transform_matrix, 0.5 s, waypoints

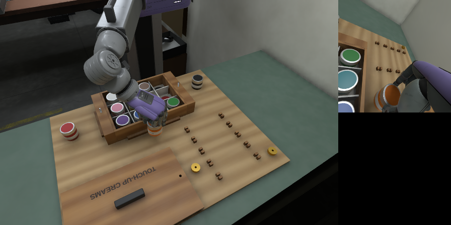R 702 -265 907, 0 0 -100, 59 81 0, 21, tips 15 17 122, 15 74 123, 7 32 75, -8 28 69, -16 30 59. Base. Camera 1060 -397 1384, -59 30 -75, 45 89 0
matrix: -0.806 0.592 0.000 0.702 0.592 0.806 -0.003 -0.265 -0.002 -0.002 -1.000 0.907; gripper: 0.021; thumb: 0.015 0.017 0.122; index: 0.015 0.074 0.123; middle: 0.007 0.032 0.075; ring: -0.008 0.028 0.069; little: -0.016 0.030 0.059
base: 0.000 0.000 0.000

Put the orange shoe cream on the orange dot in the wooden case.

matrix: -0.755 0.655 0.001 0.624 0.655 0.755 -0.005 -0.241 -0.004 -0.003 -1.000 0.950; gripper: 0.006; thumb: 0.015 0.030 0.119; index: 0.016 0.062 0.121; middle: 0.007 0.032 0.071; ring: -0.008 0.028 0.065; little: -0.017 0.031 0.058
